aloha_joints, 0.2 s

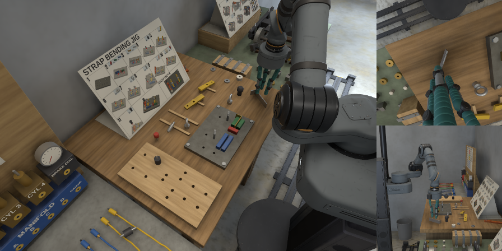R joints -24 100 48 98 -10 40 83, 299 -321 56, 0 0 -100, -19 98 0, 25. Torso joints 864. Base. Camera 298 487 741, 25 -58 -77, -93 -37 -2
[-0.422, 1.748, 0.846, 1.704, -0.179, 0.690, 1.451, 0.20, 0.864, 0.000, 0.000, 0.000]

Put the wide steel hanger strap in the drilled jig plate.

[-0.430, 1.756, 0.853, 1.701, -0.178, 0.685, 1.453, 0.20, 0.862, 0.000, 0.000, 0.000]
